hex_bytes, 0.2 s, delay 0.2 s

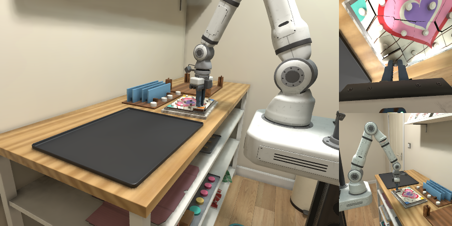R 147 264 955, 0 100 0, 69 0 72, 11. Base. Camera 1200, 1 31 95, 100 -4 0

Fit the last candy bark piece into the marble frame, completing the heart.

7FB7FE832800800800FF9800800800
